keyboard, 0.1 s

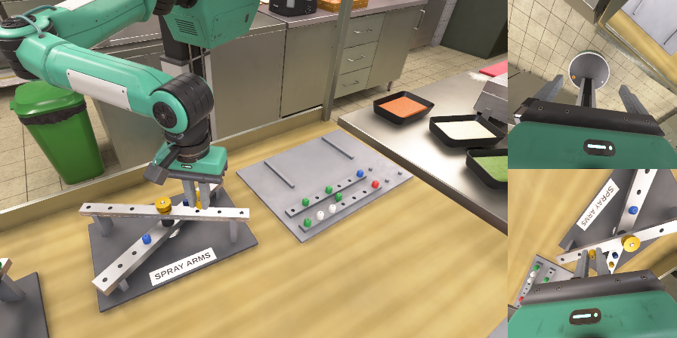R -101 422 401, 1 100 0, -98 1 19, 14. L 142 197 1020, 0 100 -1, -56 0 -83, 110. Base. Camera 549, 1 65 76, 100 -1 0

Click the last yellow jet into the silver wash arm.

R> a21 f1 s11 x14
